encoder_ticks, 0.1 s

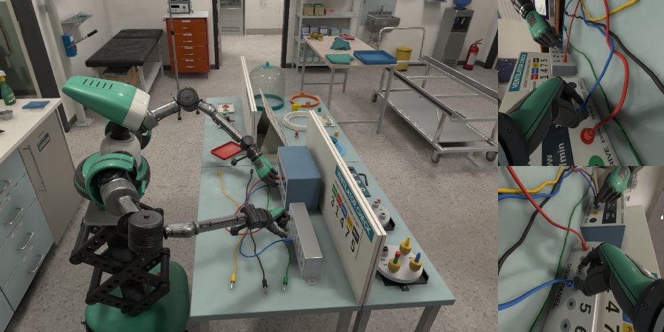R joints 112 72 -114 93 117 -28 -84, 628 -335 65, 64 -18 -75, 28 96 1, 7, tips 16 33 122, 15 65 125, 6 44 75, -10 40 66, -21 39 59. L joints 125 12 -142 76 19 14 48, 670 -12 53, 66 -7 -75, 10 99 0, 1, tips 15 -34 124, 16 -57 125, 6 -44 67, -10 -40 59, -21 -39 53. Torso joints 211. Base. Camera 316 -1243 953, 16 83 -53, 98 -19 1
3327,2863,756,3102,3381,1734,1094,7,16,33,122,15,65,125,6,44,75,-10,40,66,-21,39,59,3467,2183,430,2909,2267,2204,2599,1,15,-34,124,16,-57,125,6,-44,67,-10,-40,59,-21,-39,53,211,0,0,2048

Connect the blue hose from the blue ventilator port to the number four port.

3303,2862,764,3074,3417,1733,1048,44,17,-3,124,15,66,125,6,43,75,-10,40,66,-22,39,59,3465,2172,426,2898,2269,2208,2605,0,20,-70,106,23,-24,105,6,-44,63,-10,-41,56,-21,-40,52,210,0,0,2048
